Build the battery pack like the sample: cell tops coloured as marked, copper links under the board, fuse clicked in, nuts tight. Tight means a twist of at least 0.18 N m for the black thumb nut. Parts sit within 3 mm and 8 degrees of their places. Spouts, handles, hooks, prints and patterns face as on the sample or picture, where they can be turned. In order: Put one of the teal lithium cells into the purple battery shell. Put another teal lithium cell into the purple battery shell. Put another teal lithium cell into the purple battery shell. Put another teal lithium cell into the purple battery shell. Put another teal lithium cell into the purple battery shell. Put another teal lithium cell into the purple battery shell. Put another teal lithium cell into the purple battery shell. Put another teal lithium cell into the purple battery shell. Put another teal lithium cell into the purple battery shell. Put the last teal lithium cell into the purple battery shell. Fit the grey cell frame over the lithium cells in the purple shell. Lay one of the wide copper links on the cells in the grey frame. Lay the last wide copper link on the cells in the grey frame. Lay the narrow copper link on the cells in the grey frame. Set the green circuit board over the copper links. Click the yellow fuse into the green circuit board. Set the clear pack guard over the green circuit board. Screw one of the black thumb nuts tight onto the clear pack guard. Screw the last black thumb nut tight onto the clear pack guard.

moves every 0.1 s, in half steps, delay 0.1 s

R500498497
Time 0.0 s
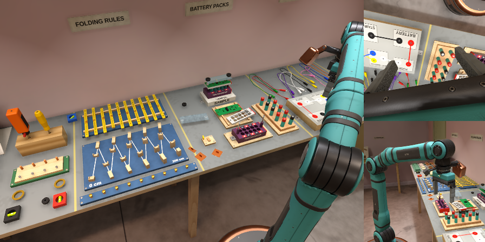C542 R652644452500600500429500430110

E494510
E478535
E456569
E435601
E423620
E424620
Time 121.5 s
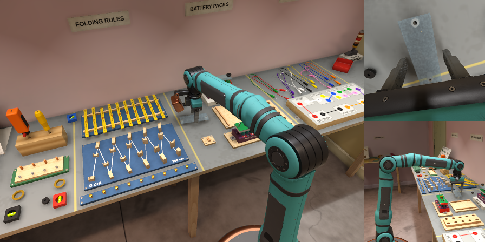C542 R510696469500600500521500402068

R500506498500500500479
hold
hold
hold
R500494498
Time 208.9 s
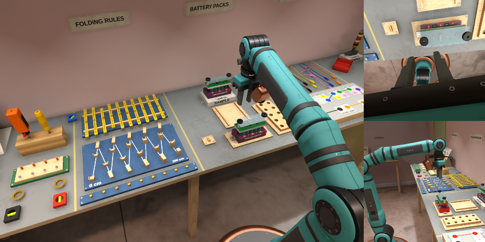C542 R560648437500600500589500545035

hold
hold
hold
hold
hold
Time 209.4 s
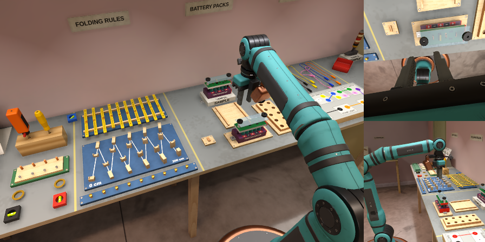C542 R560648437500600500589500545035

hold
hold
hold
hold
hold
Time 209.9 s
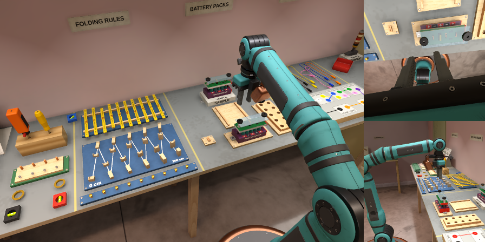C542 R560648437500600500589500545035

done
